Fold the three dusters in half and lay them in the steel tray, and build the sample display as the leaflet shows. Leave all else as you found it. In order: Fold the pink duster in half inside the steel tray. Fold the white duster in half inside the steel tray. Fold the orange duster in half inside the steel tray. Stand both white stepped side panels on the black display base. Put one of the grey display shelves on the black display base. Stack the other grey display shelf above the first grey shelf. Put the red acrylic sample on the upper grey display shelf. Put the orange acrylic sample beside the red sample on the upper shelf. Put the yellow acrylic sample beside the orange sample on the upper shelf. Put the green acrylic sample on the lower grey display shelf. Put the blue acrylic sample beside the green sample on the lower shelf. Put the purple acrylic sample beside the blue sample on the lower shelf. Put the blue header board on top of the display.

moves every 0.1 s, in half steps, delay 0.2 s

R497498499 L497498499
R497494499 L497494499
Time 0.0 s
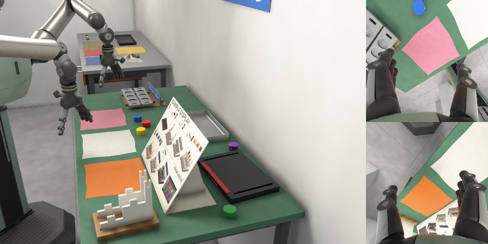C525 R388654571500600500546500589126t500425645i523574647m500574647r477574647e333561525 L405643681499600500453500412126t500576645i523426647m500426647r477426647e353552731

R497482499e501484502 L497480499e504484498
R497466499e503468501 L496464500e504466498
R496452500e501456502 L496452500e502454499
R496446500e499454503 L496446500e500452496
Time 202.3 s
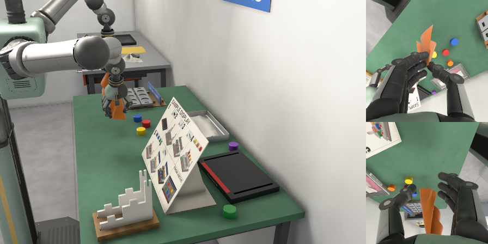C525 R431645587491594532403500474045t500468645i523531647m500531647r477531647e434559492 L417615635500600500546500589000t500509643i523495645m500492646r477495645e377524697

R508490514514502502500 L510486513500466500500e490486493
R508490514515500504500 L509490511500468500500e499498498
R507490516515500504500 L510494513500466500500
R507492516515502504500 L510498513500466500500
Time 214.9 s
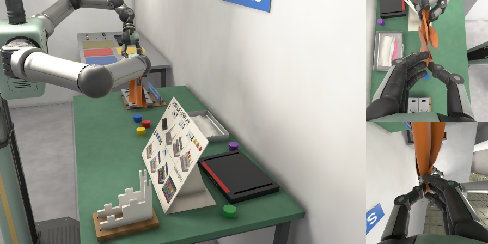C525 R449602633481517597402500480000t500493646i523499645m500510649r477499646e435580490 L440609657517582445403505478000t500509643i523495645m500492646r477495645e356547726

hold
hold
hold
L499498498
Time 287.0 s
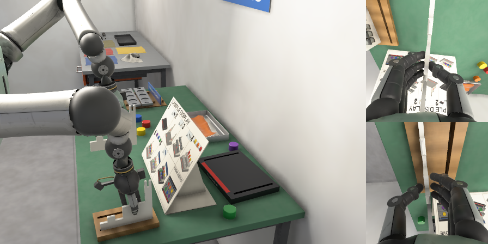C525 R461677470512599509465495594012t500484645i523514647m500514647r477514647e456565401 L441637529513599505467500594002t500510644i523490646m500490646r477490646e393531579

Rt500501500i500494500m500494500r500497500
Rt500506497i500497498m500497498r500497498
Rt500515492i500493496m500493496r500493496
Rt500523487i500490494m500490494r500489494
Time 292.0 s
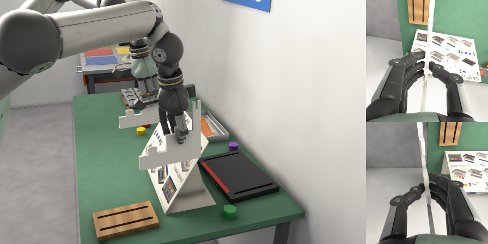C525 R497601447512599511462495592002t500489644i523509647m500509647r477509647e438528390 L473601506516599500464506593002t500510645i523490646m500490646r477490646e402519553

R497498503 B540543500
B538541500
Rt500521489i500487494m500487494 B534537500
B527529499
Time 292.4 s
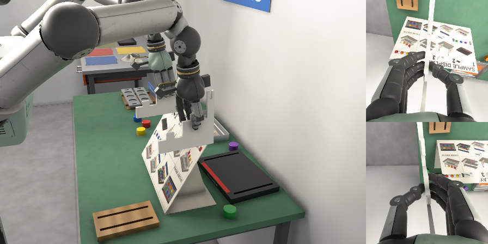C525 R509602472511599510462495592002t500489644i523509647m500509647r477509647e448528411 L486602530515599499464507593002t500510645i523490646m500490646r477490646e412519574

R492496493500500500500 B518519499
B509509500
B506503501
B513502500
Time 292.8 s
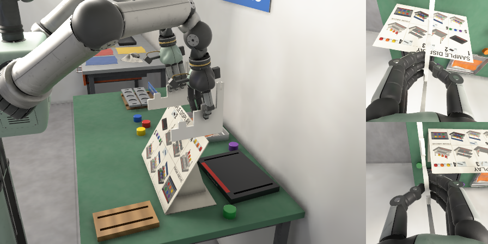C525 R517602487512599510462495592002t500489644i523509647m500509647r477509647e456528425 L493602546515599499464507593002t500510645i523490646m500490646r477490646e420519589

R499498498 B524505499
B534507499
B542509500
B545510500
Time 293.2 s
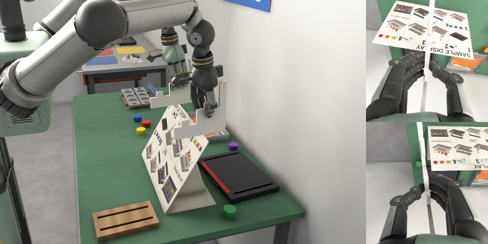C525 R518601487512599510462495592002t500489644i523508647m500509647r477509647e461528429 L495601546516599500464506593002t500510645i523490646m500490646r477490646e425519592

B546511499
B544510498
B539509499
L492494497500500500500 B533507500
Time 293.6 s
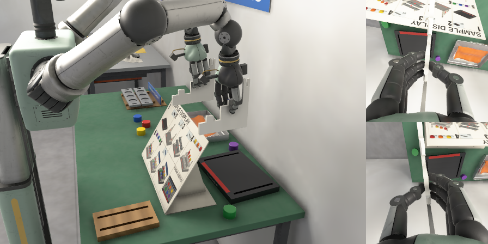C525 R540602499511599509462495593002t500489644i523508647m500509647r477509647e478528439 L516602558515599499464506593002t500510645i523490646m500490646r477490646e442519602

L496498502 B524505500
B514503500
hold
hold
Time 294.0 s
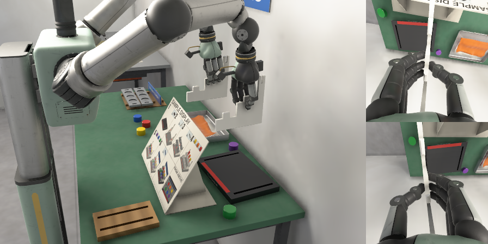C525 R552602505511599510463495593002t500489644i523509647m500509647r477509647e491528445 L529602564515599499464506593002t500510645i523490646m500490646r477490646e455519609

hold
hold
hold
hold
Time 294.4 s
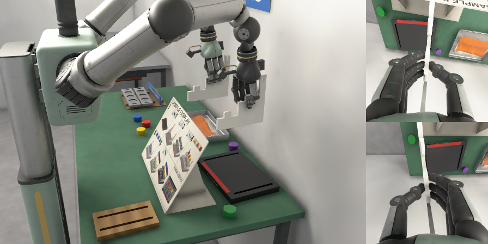C525 R552601505512599510463495593002t500489644i523508647m500509647r477509647e491528445 L528601564515599499465506593002t500510645i523490646m500490646r477490646e456519610

hold
hold
hold
R500498504 L499500503
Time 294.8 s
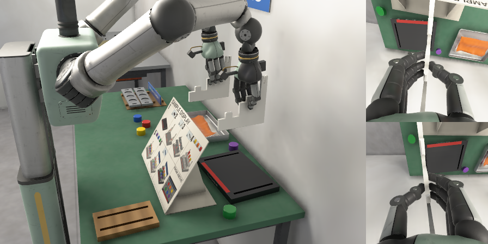C525 R553602506511599510462495593002t500489644i523508647m500509647r477509647e492528446 L530602565515599499464506593002t500510645i523490646m500490646r477490646e457519609

R510504508 L509504509
R525510515501500502500 L520512515
R534514522503498501500 L529516520
R540516526504498500500 L534518522500498500500
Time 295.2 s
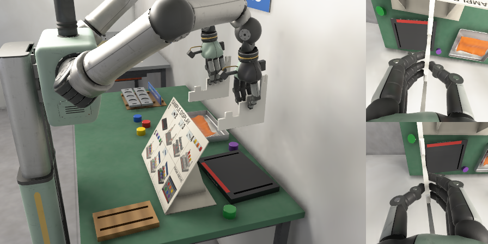C525 R554602506512599510463495593002t500489644i523509647m500509647r477509647e493528447 L530602565515599499464506593002t500510645i523490646m500490646r477490646e457520609

R541520527 L537520523502498499500
R538528525503500501500 L534530522
R534536522503500501500 L531538521
R530548517 L528550518
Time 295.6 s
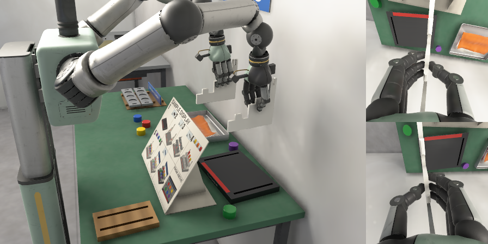C525 R563606511510599512462493592002t500489644i523508647m500509647r477509647e498531454 L538607569515599500464506593002t500510645i523490646m500490646r477490646e461524607

R526556514 L524558513
R518562510 L517562508
R510566507e519534513 L510566507e524538495
R502566504e519538507 L502568505e521536497
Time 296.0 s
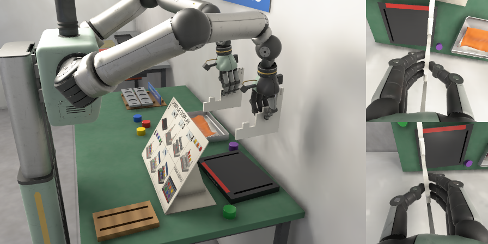C525 R569615515509599513462491592002t500489644i523508647m500509647r477509647e503537461 L545616572515599500464505593002t500510645i523490646m500490646r477490646e466531606

R496566502502498499500e522550499 L499566503
R496568502 L496568502
R498570501 L496570502
R496570502 L496572502
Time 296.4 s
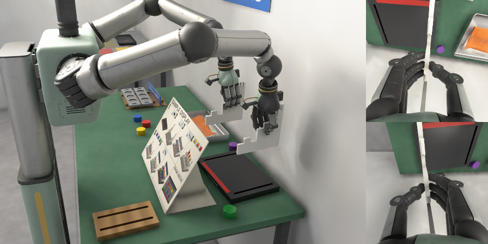C525 R572630516509599513462491592002t500489644i523508647m500509647r477509647e507546461 L547631573515599500464505593002t500510645i523490646m500490646r477490646e471538607

R496570500 L496570502
R496570502 L496570502
R496566502 L496566502e520558500
R496560500 L496562502
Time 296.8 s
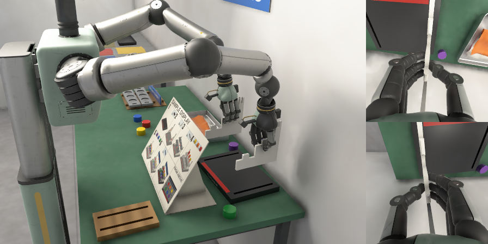C525 R572646516509599514461491592002t500489644i523509647m500509647r477509647e510555460 L547647573515599500464506593002t500510645i523490646m500490646r477490646e474548608

R496550502 L496552502
R496536502 L496536502
R496520500 L496520502
R496506500t500520490 L496508502
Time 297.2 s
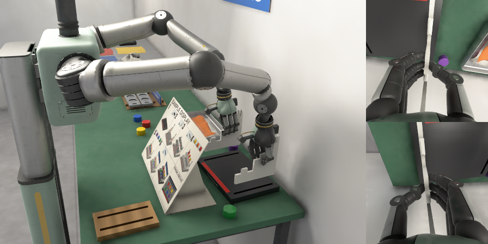C525 R573662516509599514461491592002t500489644i523508647m500509647r477509647e512563461 L547663574515599500464506593002t500510645i523490646m500490646r477490646e477558608

R496500500
hold
hold
hold
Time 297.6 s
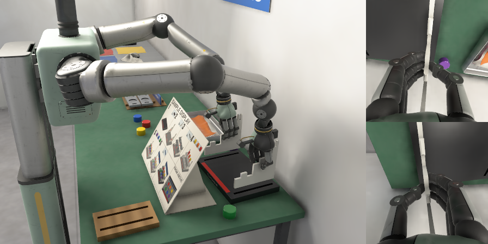C525 R572665516509599514461491592002t500489644i523508647m500509647r477509647e512565461 L547666573515599500464506593002t500510645i523490646m500490646r477490646e478560608

hold
R497496503
R495496504 L495496502
hold
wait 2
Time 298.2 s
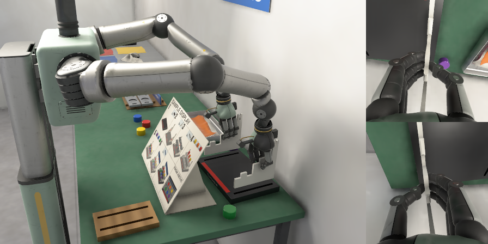C525 R572665516509599514461491592002t500489644i523508647m500509647r477509647e512565461 L547666574515599500464506593002t500510645i523490646m500490646r477490646e478560608

R498500501 L498500501
R498504501 L498504501
R496508502498500501500 L496510502
R498510501 L497512503
R499512503 L497514503e506526495
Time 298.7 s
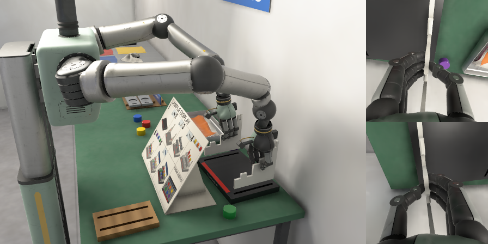C525 R572666516509599514461491592002t500489644i523508647m500509647r477509647e512565461 L547667574515599500464506593002t500510645i523490646m500490646r477490646e478560608

R499512503 L496512502502498499500e505528498
R498510501 L496510502
R497506499499502498500 L499504503500500500500
L496502500
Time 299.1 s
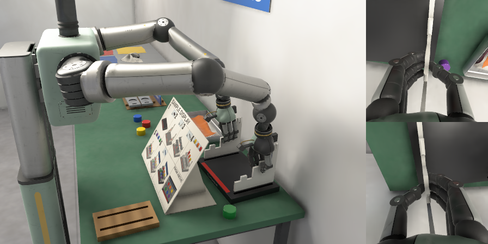C525 R573669517509599513461491592002t500489644i523508647m500509647r477509647e513567463 L547670574515599500463505593002t500510645i523490646m500490646r477490646e479564609

L496500500
R496496502
hold
hold
R496498502 L496498502
